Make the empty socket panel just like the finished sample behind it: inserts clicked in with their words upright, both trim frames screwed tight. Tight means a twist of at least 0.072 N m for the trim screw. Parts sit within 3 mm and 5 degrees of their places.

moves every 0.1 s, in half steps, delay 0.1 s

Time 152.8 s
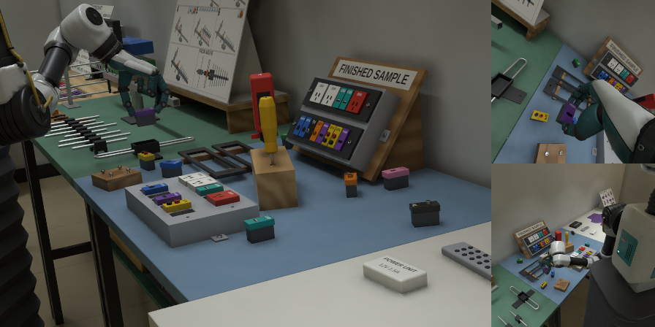C515 R439578694500600500596500528040t515519624i524573626m506574625r490542556l478542551e392562617

R499502503
hold
hold
hold
B499500500
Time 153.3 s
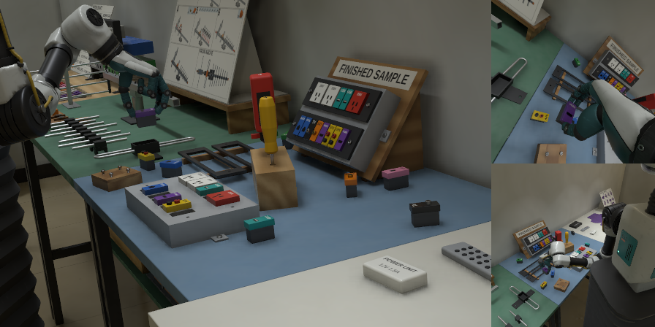C515 R439579694500600500596500528040t515519624i524573626m506574625r490542556l478542551e392562617

B496498501
B492496502
B487494502
B482492502
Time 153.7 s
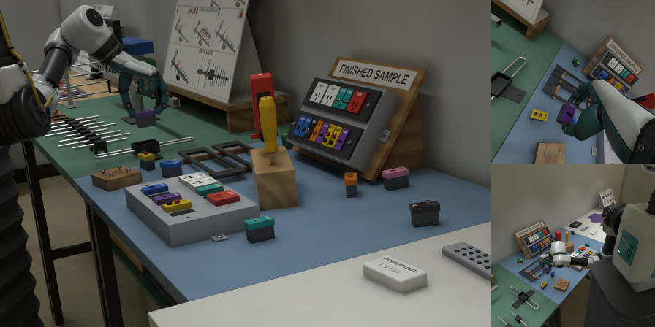C515 R440579692500600500596500529040t515519624i524573626m506574625r490542556l478542551e393562614

B477489503
B474487505
B470486505
B466484505
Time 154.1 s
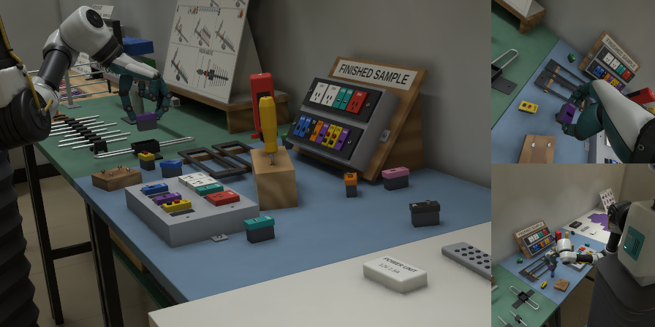C515 R441579682500600500595500530040t515519624i524573626m506574625r490542556l478542551e395562606

B463482506
B461481507
B458480507
B455479507
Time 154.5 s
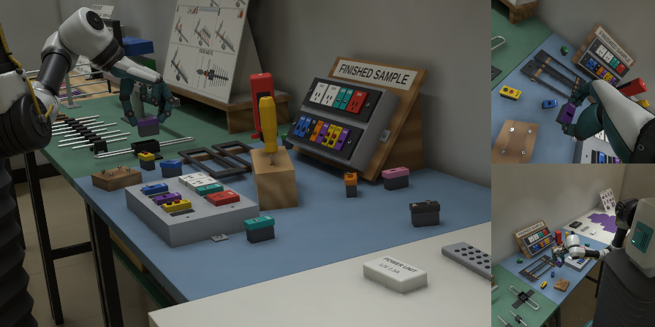C515 R445579664500600500595500532040t515519624i524573626m506574625r490542556l478542551e400562585

B453478508
B452477508
B450476508
B450476508
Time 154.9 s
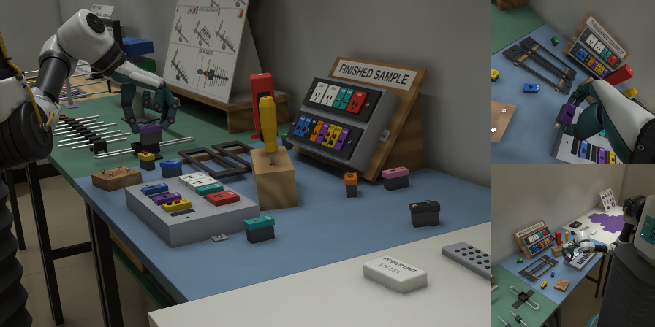C515 R448579647500600500594500534040t515519624i524573626m506574625r490542556l478542551e405562570

B449476508
B449475508
B450476508
B451477508
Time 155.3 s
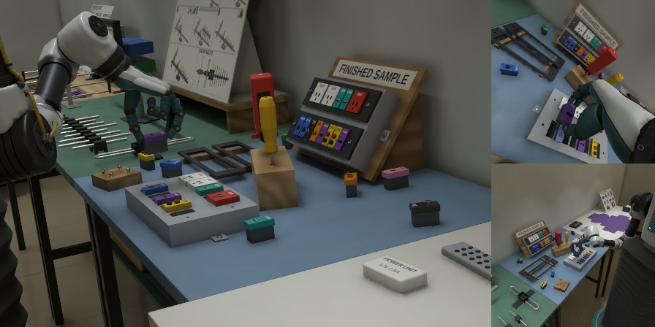C515 R453579625500600500593500536040t515519624i524573626m506574625r490542556l478542551e411562547

B452477508
B455478508
B456479507
B458480507
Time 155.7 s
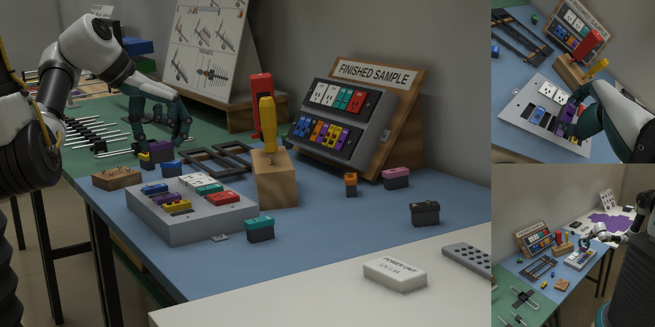C515 R458579604500600500592500539040t515519624i524573626m506574625r490542556l478542551e419562522

B461481506
B465484506
B468485505
B471486505
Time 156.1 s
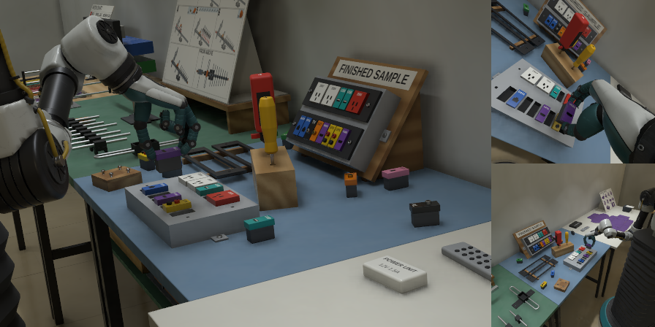C515 R462579590500600500592500540040t515519624i524573626m506574625r490542556l478542551e424562510

B476489504
B480491503
B484492502
B489494502
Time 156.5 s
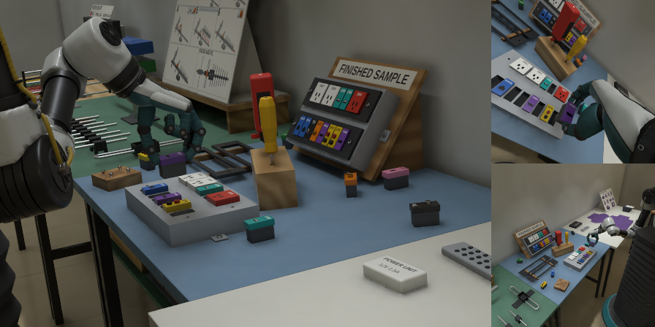C515 R465579580500600500591500541040t515519624i524573626m506574625r490542556l478542551e428562498

B493497502
hold
hold
hold
